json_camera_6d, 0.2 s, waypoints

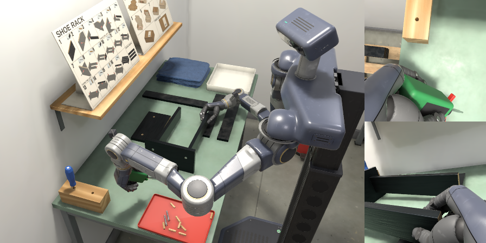R 127 -3 1683, -38 89 -26, -92 -38 6, 8, tips 20 36 124, 21 61 126, 4 57 125, -13 54 122, -27 56 108. L -172 208 1213, 57 30 77, 71 -65 -27, 33, tips 27 -24 124, 21 -74 126, 4 -70 125, -12 -67 122, -28 -68 109. Base. Camera 1093, 0 -79 -62
{"right": {"position": [0.127, -0.003, 1.683], "rotation": [0.040, -0.260, -0.965, -0.922, -0.381, 0.065], "gripper": 0.008, "thumb": [0.020, 0.036, 0.124], "index": [0.021, 0.061, 0.126], "middle": [0.004, 0.057, 0.125], "ring": [-0.013, 0.054, 0.122], "little": [-0.027, 0.056, 0.108]}, "left": {"position": [-0.172, 0.208, 1.213], "rotation": [-0.420, -0.695, 0.583, 0.710, -0.652, -0.266], "gripper": 0.033, "thumb": [0.027, -0.024, 0.124], "index": [0.021, -0.074, 0.126], "middle": [0.004, -0.070, 0.125], "ring": [-0.012, -0.067, 0.122], "little": [-0.028, -0.068, 0.109]}, "base": [0.000, 0.000, 0.000]}

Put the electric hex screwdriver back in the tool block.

{"right": {"position": [0.127, -0.003, 1.684], "rotation": [0.034, -0.260, -0.965, -0.923, -0.378, 0.069], "gripper": 0.000, "thumb": [0.018, 0.080, 0.096], "index": [0.019, 0.029, 0.109], "middle": [0.005, 0.040, 0.116], "ring": [-0.012, 0.048, 0.119], "little": [-0.027, 0.056, 0.108]}, "left": {"position": [-0.191, 0.201, 1.202], "rotation": [-0.302, -0.727, 0.617, 0.803, -0.542, -0.246], "gripper": 0.020, "thumb": [0.029, -0.071, 0.100], "index": [0.020, -0.042, 0.115], "middle": [0.004, -0.055, 0.118], "ring": [-0.012, -0.067, 0.122], "little": [-0.028, -0.068, 0.109]}, "base": [0.000, 0.000, 0.000]}
